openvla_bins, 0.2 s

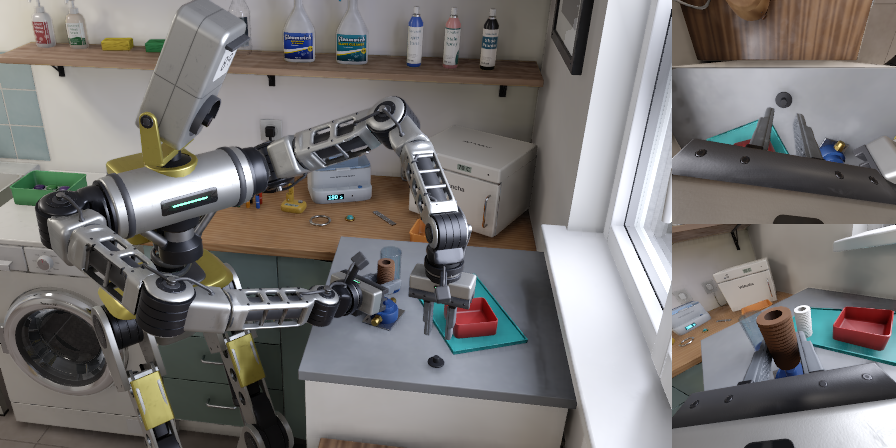R 106 118 1415, 65 -16 74, 75 31 -59, 33. L 191 197 1271, 0 89 46, -93 -17 34, 28. Base. Camera 851, 0 -89 -46

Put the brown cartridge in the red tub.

128 128 128 128 128 128 51 127 97 113 128 128 128 65 128 128 128
